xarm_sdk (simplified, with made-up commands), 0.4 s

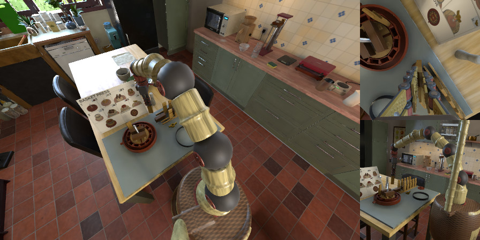R 706 183 234, 1 0 -100, 96 -27 1, 9. Base. Camera 49 171 911, 53 -19 -83, -33 -94 0
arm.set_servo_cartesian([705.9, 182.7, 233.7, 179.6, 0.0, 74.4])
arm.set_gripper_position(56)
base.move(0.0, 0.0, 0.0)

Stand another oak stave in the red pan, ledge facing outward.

arm.set_servo_cartesian([675.2, 239.4, 265.1, 179.8, -0.1, 46.5])
arm.set_gripper_position(0)
base.move(0.0, 0.1, 0.0)
